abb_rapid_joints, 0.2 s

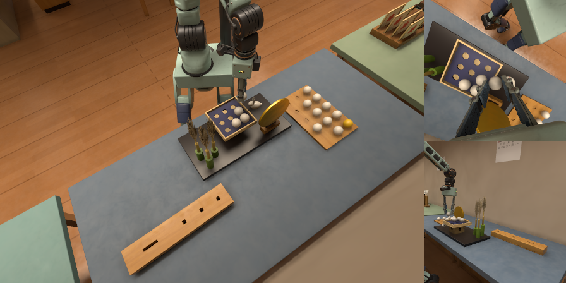R joints -2 -8 35 132 6 55 -45, 257 193 159, -1 1 -100, -98 21 1, 35. Torso joints 276. Base. Camera 792 139 772, -47 -8 -88, -2 100 -8
MoveAbsJ [-2.5,-8.3,34.8,131.7,6.3,55.4,-44.7], vmax, fine, tool0;
g_MoveTo 34.6;
Set_torso [275.7];
Set_base [0.0,0.0,0.0];

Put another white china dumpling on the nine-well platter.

MoveAbsJ [-1.0,-9.1,31.8,134.2,5.7,53.9,-49.1], vmax, fine, tool0;
g_MoveTo 29.9;
Set_base [-0.1,0.2,0.0];
